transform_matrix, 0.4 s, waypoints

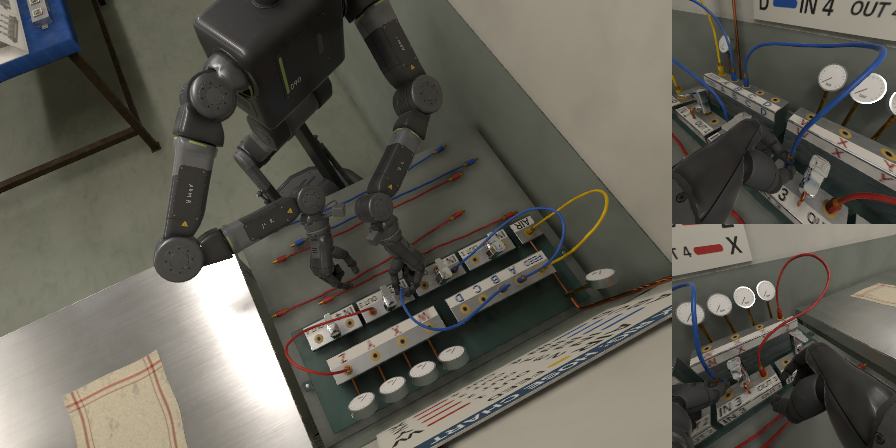R 415 -271 105, 66 21 -72, 31 -95 0, 13, tips 16 28 124, 15 67 125, 6 44 74, -10 41 66, -21 40 59. L 532 -213 86, 32 -61 -72, -89 -45 -1, 2, tips 16 -35 124, 16 -58 126, 7 -46 62, -10 -43 55, -22 -42 50. Base. Camera 595 -443 1076, -29 24 -93, 76 65 -7
right matrix: 0.681 0.309 0.664 0.415 0.224 -0.951 0.213 -0.271 0.697 0.004 -0.717 0.105; gripper: 0.013; thumb: 0.016 0.028 0.124; index: 0.015 0.067 0.125; middle: 0.006 0.044 0.074; ring: -0.010 0.041 0.066; little: -0.021 0.040 0.059
left matrix: 0.318 -0.891 0.324 0.532 -0.646 -0.454 -0.614 -0.213 0.694 -0.014 -0.720 0.086; gripper: 0.002; thumb: 0.016 -0.035 0.124; index: 0.016 -0.058 0.126; middle: 0.007 -0.046 0.062; ring: -0.010 -0.043 0.055; little: -0.022 -0.042 0.050
base: 0.000 0.000 0.000

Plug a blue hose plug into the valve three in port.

right matrix: 0.681 0.309 0.664 0.415 0.224 -0.951 0.213 -0.269 0.697 0.004 -0.717 0.105; thumb: 0.016 0.027 0.124; index: 0.015 0.066 0.125; little: -0.022 0.040 0.059
left matrix: 0.318 -0.891 0.323 0.532 -0.646 -0.453 -0.614 -0.211 0.694 -0.014 -0.720 0.086; gripper: 0.000; thumb: 0.019 -0.052 0.118; index: 0.019 -0.040 0.119; middle: 0.007 -0.045 0.063; little: -0.022 -0.041 0.051
